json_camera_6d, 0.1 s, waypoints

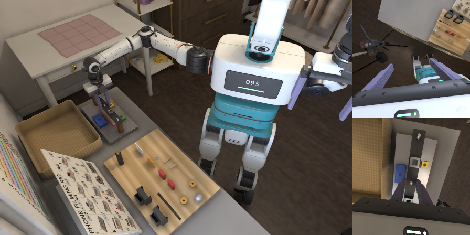R -381 -65 1317, 1 67 75, 76 -49 43, 36. L 402 -24 709, 1 67 75, -95 -23 22, 128. Base. Camera 1052, -1 -67 -75
{"right": {"position": [-0.381, -0.065, 1.317], "rotation": [-0.648, -0.564, 0.513, 0.762, -0.488, 0.426], "gripper": 0.036}, "left": {"position": [0.402, -0.024, 0.709], "rotation": [-0.316, 0.709, -0.631, -0.949, -0.231, 0.216], "gripper": 0.128}, "base": [0.000, 0.000, 0.000]}

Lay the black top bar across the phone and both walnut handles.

{"right": {"position": [-0.382, -0.064, 1.318], "rotation": [-0.644, -0.566, 0.514, 0.765, -0.486, 0.423], "gripper": 0.031}, "left": {"position": [0.403, -0.023, 0.708], "rotation": [-0.316, 0.709, -0.631, -0.949, -0.231, 0.215], "gripper": 0.128}, "base": [0.000, 0.000, 0.000]}
